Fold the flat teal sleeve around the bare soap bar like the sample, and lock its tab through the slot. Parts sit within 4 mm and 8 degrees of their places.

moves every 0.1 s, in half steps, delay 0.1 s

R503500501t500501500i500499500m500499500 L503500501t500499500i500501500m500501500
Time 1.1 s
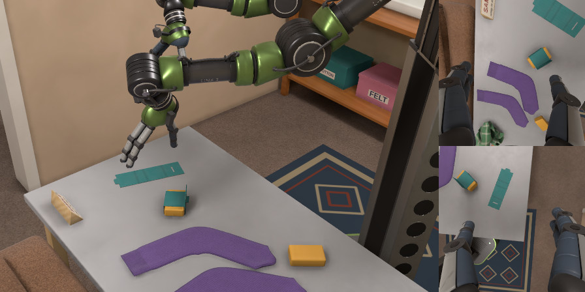C535 R467681598476592469423502564126t500425646i512574647m488574647e553631630 L465688507479598500568514572126t500575645i512426647m488426647e549618509

R498512501506498506500t500509500i500491500m500491500 L506510494500498504500t500491500i500509500m500509500
R495530503513496516500t500512500i500488500m500488500 L512526484498494510500t500488500i500512500m500512500
R491550505523488526500t500511500i500489500m500489500 L526548468500490516500t500489500i500511500m500511500
R492566511535478536500t500510499i500490499m500490499 L543562452500486521500t500489500i500511500m500511500
R497570515541466539500t500511500i500489500m500489500 L566568442500484521500t500499500i500501500m500501500
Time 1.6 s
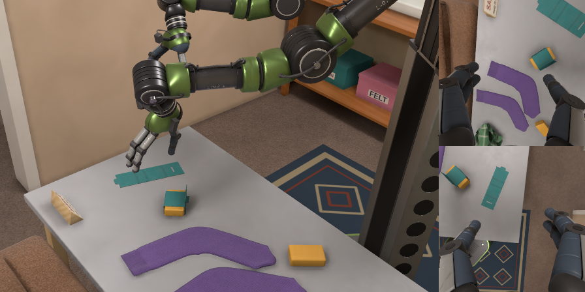C535 R465686599470592475421491561106t500438646i512561647m488561647e554632629 L467692504475597499565518574107t500563646i512439647m488439647e553621509

R505568522545454537500t500511500i500489500m500489500 L586568436499482519500t500489501i500508501m500508501
R512562527545442533500t500512500i500488500m500488500 L604564435499482514500t500497500i500503500m500503500
R521554532544436527500t500511500i500489500m500489500 L615558439498484510500t500497499
R527546533542432519500t500511500i500489500m500489500 L624552443501484506500t500501499i500499499m500499499
R530538534540430515500t500507500i500494500m500494500 L630548446502484504500t500486500i500510500m500510500
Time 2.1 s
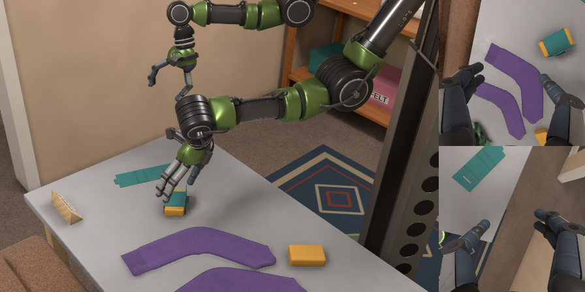C535 R466698604454588488412458524072t500455646i512544647m488544647e561636626 L485704492465593495553525581093t500556646i512445647m488445647e574637507

R530530536540428511500t500509499i500493499m500493499 L635546451504482503500t500498500i500502500m500502500
R531524538538426507500t500503500i500496500m500496500 L637544454504480500500t500490500i500508500m500508500
R531518538537424505500t500508499i500494500m500494500 L637544459506478499500t500506500i500497500m500497500
R530514539533424503500t500520495i500484497m500484497 L636542461507476501500
R530510539530424502500t500506499i500495499m500495499 L635544464507476501500
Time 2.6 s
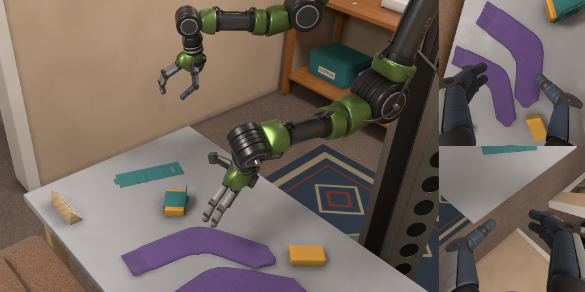C535 R472704612455588487420454462045t500470644i512532646m488532646e569640625 L513714481464593493540522589086t500552646i512449647m488449647e601647511

R529504537528422501500t500495501i500503500m500503500 L634544467508474502500
R530500534522420499500 L634544471510472502500
R529498532519420497500i500505501m500505501 L634542476511470503500
R531500533514420492500 L634540483511470503500
R533500532508420489500 L631538491514470504500
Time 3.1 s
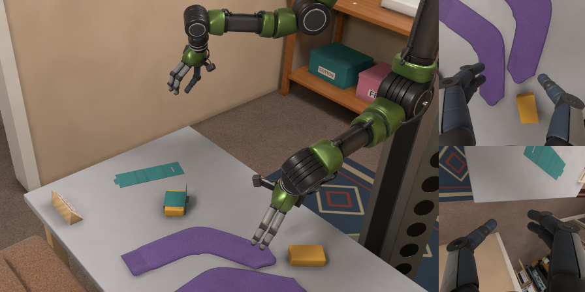C535 R477704618464591479448462423052t500465645i512534646m488534646e574643627 L537721475464593493525517595090t500554646i512447647m488447647e615650518

R538500529503420485500t500499500 L628532497514470504500
R542500528498420483500 L624528507515472503500
R541498526492424481500 L613522512515474503500
R539498522487430480500 L599518520516478505500
R534498518486442482500 L579512521515482503500
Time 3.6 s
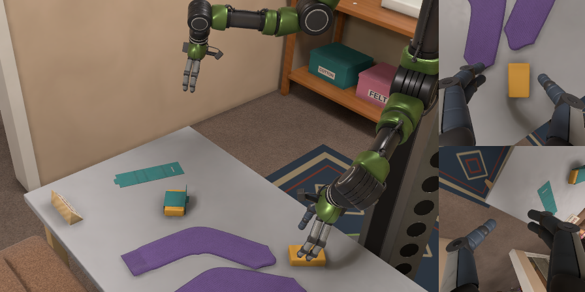C535 R485704623488593466492465407053t500464645i512534646m488534646e576644629 L562727475462592496505507600090t500554646i512447647m488447647e624649530

R528498514486456487500 L558508519513486502500
R519498510491472491500 L537504514
L520504508
R505500502
R503502501499498498500
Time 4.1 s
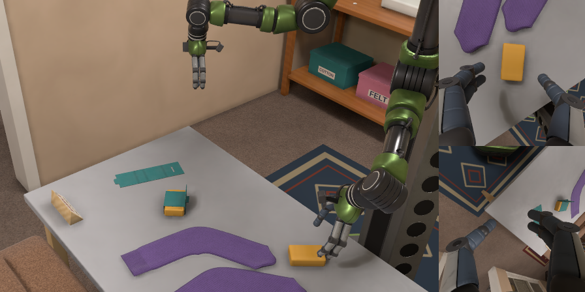C535 R490703625505591458512458410053t500464645i512534646m488534646e575644632 L571728479461592499498500600090t500554646i512447647m488447647e625648536

R502502499
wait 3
L503502501
R503502501
L503504501
hold
R502502499
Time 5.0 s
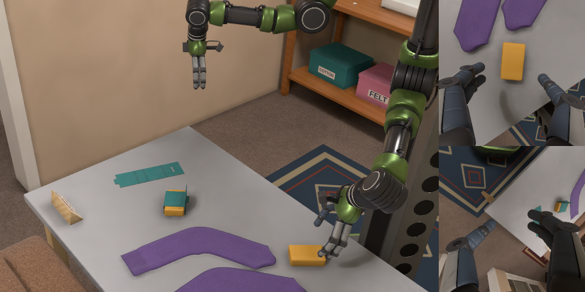C535 R490703625506591458512458410053t500464645i512534646m488534646e575643632 L571728479461592499498500600090t500554646i512447647m488447647e625648536

L502502499
hold
L502504499t500497499i500504499m500504499
L497510499
L493520499t500496500i500504500m500504500
L487532500t500495500i500505500m500505500
L482542500t500495500i500506500m500506500
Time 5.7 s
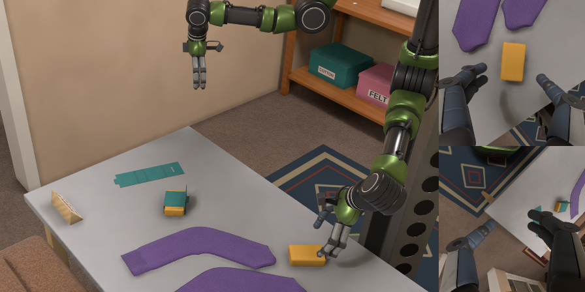C535 R490703625506591458512458410053t500464645i512534646m488534646e575643632 L570731479461592499498500600080t500550646i512452647m488452647e625649535

L479548500t500495500
L479550500t500495500i500505500m500505500
L480548501t500495500i500505500m500505500
L482544500t500495500i500505500m500505500
L487536500t500495500i500505500m500505500
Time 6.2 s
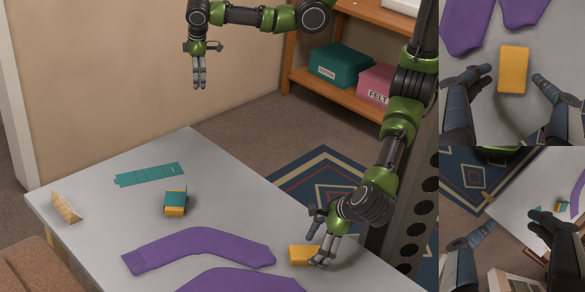C535 R490703625506591458512458410053t500464645i512534646m488534646e575643632 L566740479461592499498500600065t500542645i512460646m488460646e623649530

L491528500t500495500i500505500m500505500
Lt500495500i500505500m500505500
Lt500495500i500505500m500505500
L500504500t500495500i500505500m500505500
Lt500499500i500505500m500505500
Lt500501500i500500501m500505500
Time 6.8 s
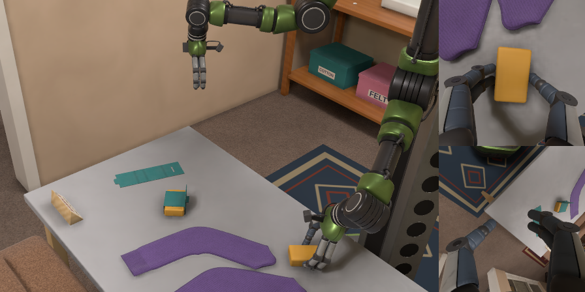C535 R490703625506591458512458410053t500464645i512534646m488534646e575643632 L565743478461592499498501600052t500536646i512467647m488467646e622649528

Lt500495499i500503500m500503500
Lt500486497i500508498m500508499
Lt500479494i500514496m500513497
Lt500480495i500516496m500515497
Lt500480495i500517496m500516496
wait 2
L500490504
L496470509
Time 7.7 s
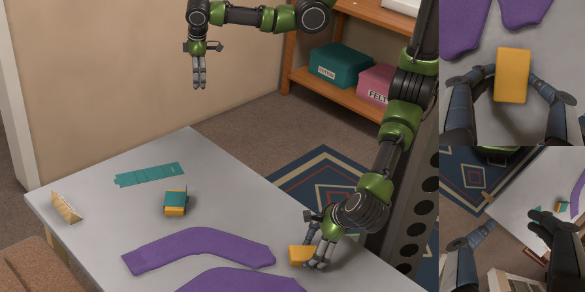C535 R490703625506591458512458410053t500464645i512534646m488534646e575643632 L565743478461592498498501600048t500533644i512467646m488467646e622650528

L485446524
L472428542501498502500
L455426565
L441436586
L433448599501498502500
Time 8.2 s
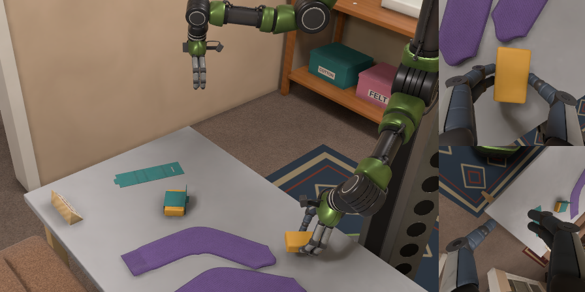C535 R490703625506591458512458410053t500464645i512534646m488534646e575643632 L561733484461592498497500600048t500533644i512467646m488467646e627649534

L428456607501496502500
L426460608
L427462609501496502500
L425464610
L426466612501496502500
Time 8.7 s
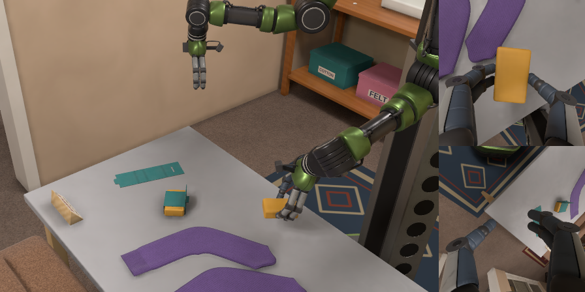C535 R490703625506591458512458410053t500464645i512534646m488534646e575643632 L547724504461592497495501600048t500533644i512467646m488467646e638647534

L423468611
L422474612503496501500
L422480612
L421486615
L421488615501498502500
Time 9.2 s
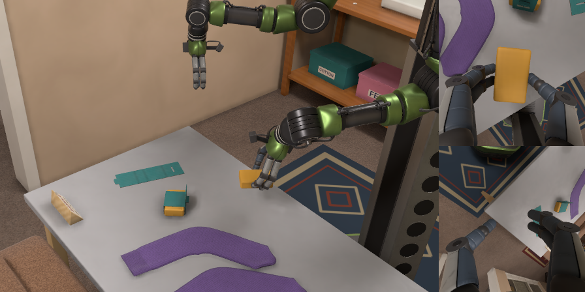C535 R490703625506591458512458410053t500464645i512534646m488534646e575643632 L532718526462592496492501600048t500533644i512467646m488467646e637648524

L421488615501496502500
L421488615
L421490615501496502500
L421490615
L423488614501496502500
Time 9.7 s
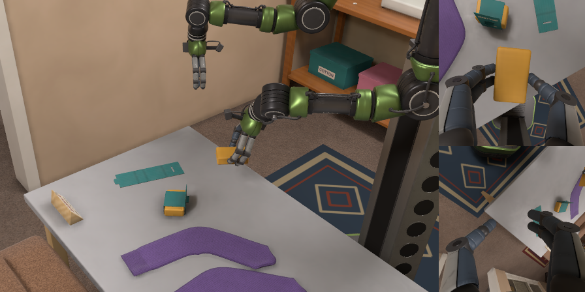C535 R490703625506591458512458410053t500464645i512534646m488534646e575643632 L516715548462592496490501600048t500533644i512467646m488467646e623650521

L423488614
L423488614
L427488609503498501500
L433488599
L445490584501498502500
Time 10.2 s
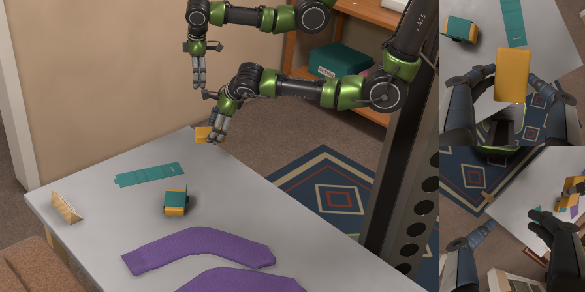C535 R490703625506591458512458410053t500464645i512534646m488534646e575643632 L500713571461592495488501599048t500533644i512467646m488467646e604648527

L459492563501498502500
L474496541
L487498523
hold
hold
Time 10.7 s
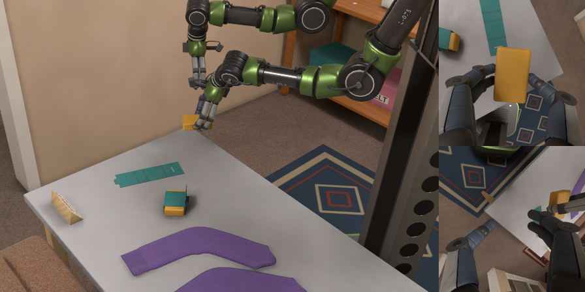C535 R490704625506591458512458410053t500464645i512534646m488534646e575643632 L492712583461592495487500599048t500533644i512467646m488467646e593645533

hold
hold
B500499501
B500496503
B500492507
B501488511
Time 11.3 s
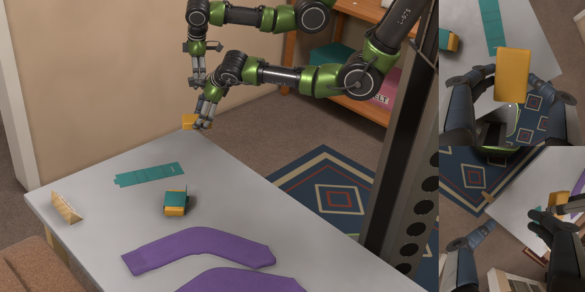C535 R490703625506591458512458410053t500464645i512534646m488534646e575643632 L491712584461592495486500599048t500533644i512467646m488467646e593645534

B501485515
B501481518
B501477521
Lt500482496m500517496 B501473525
B501470528
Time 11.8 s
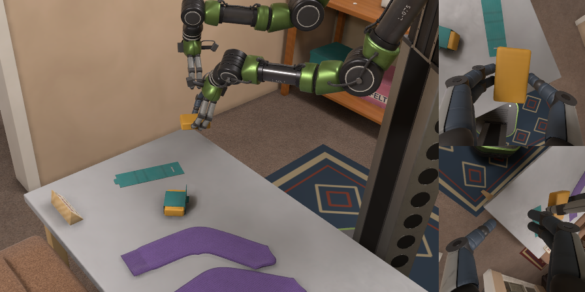C535 R486703625508591459517458411053t500464645i512534646m488534646e571643637 L490712584461592493481500598048t500533644i512467646m488467646e594645540

B502466532
B503463535
B503459538
B503456541
B503453544
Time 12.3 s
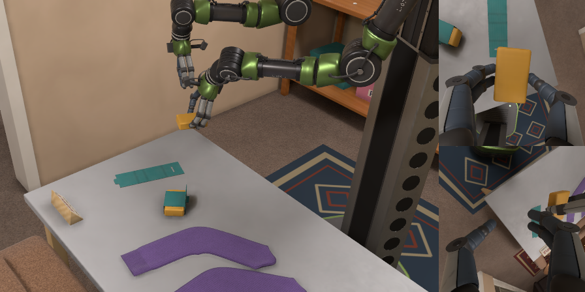C535 R477703625514591460529458414053t500464645i512534646m488534646e558643649 L487712585463592488468500595048t500533645i512468646m488467646e596645557

B503451547
B503448549
B504445551
B505442554
R501502502 B505440556
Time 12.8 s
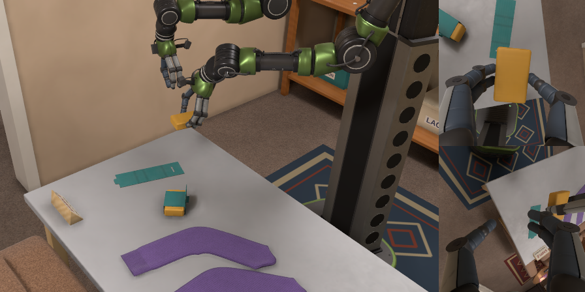C535 R466703624520591463543458420053t500464645i512534646m488534646e541643662 L483712586465592481452500588048t500533645i512468646m488468646e595645577

B505438558
B505436560
B505434562
B506433563
B506431564
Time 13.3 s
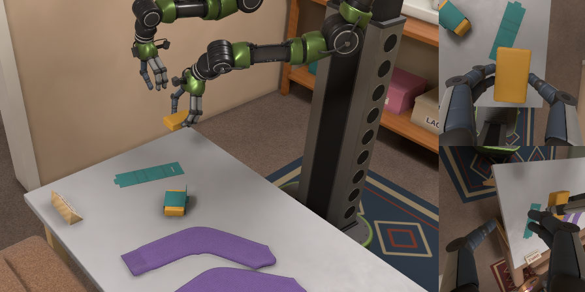C535 R453703619528591468559458431053t500464645i512534646m488534646e518643672 L477712585470592474434500575048t500533645i512468646m488468646e588645601

B506430565
B506429566
B507429567
B507428568
B506428568
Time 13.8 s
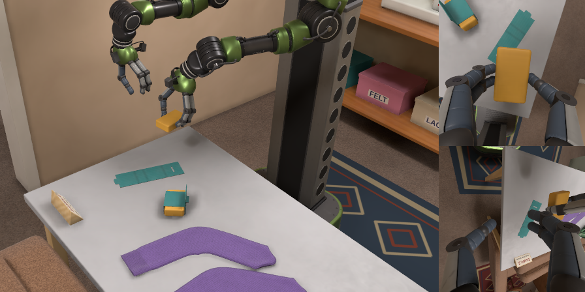C535 R441703612534591475572458446053t500464645i512534646m488534646e496643677 L472712584476592469420500560048t500533645i512468646m488468646e578645621

B506428568
B506428568
B507428568
B507428567
B506429566
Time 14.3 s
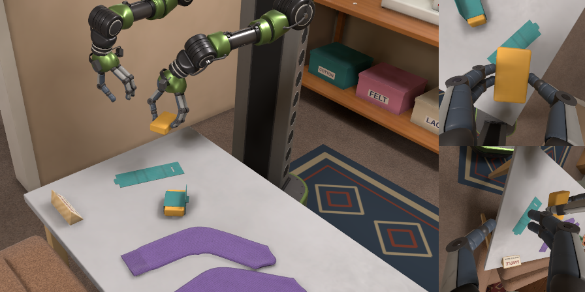C535 R429703599540591485584458467053t500464645i512534646m488534646e461643676 L466712580485592463407500536048t500533645i512468646m488468646e557645646

B506430565
B506432564
B506433563
B505434562
B505436561
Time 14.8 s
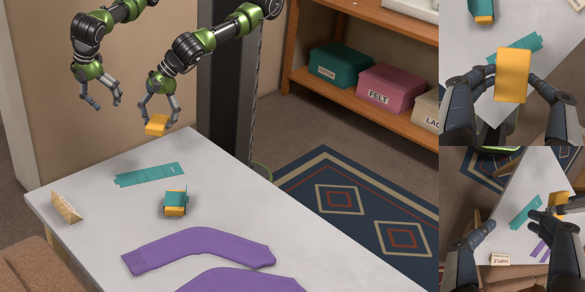C535 R422703588542591493589457485053t500464645i512534646m488534646e440643670 L462712577494592461401500516048t500533645i512468646m488468646e539645659

B505438558
B505440556
B505442554
B504445552
B504448549
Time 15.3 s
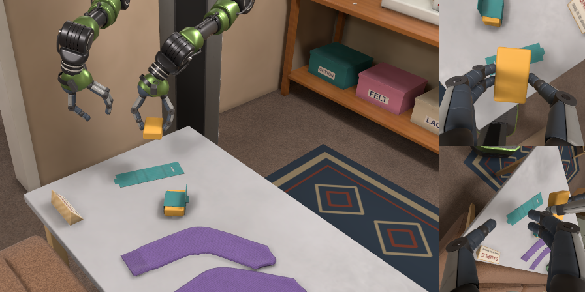C535 R417703574542591502590458504053t500464645i512534646m488534646e418643659 L459712572502592460400500495048t500533645i512468646m488468646e518645669

B503450547
B503453544
B503456541
B503459538
L504502498 B502462535
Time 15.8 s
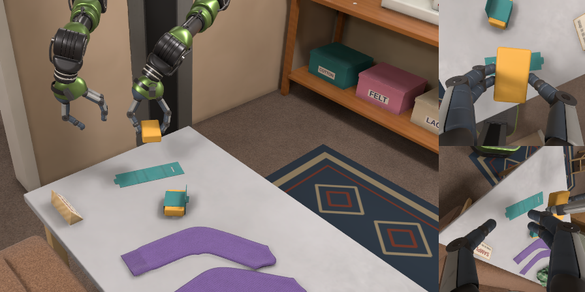C535 R416703564541591509588458519053t500464645i512534646m488534646e403643647 L457712568508592461402500479048t500533645i512468646m488468646e499645673

B502466532
B502470529
B502474526
B501478522
B501481518
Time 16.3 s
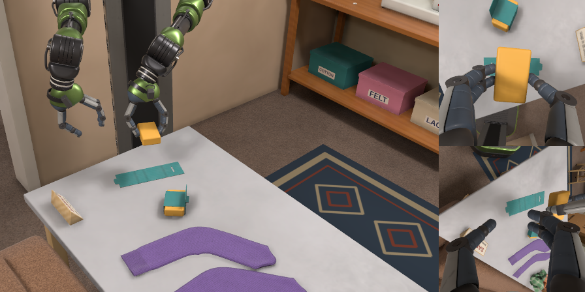C535 R416703556540591514586457529053t500464645i512534646m488534646e393643638 L456712566513592463405500468048t500533645i512468646m488468646e486645674

B501484515
B501488511
B501492507
hold
hold
